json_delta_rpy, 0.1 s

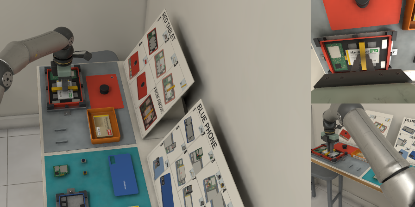R 638 -347 900, 0 0 -100, -100 -1 0, 15. Base. Camera -677 -301 2106, 68 -21 -70, -21 -97 9

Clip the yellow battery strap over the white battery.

{"arm": {"position": {"x": -0.5, "y": -0.1, "z": -3.4}, "grip": 0.00}}
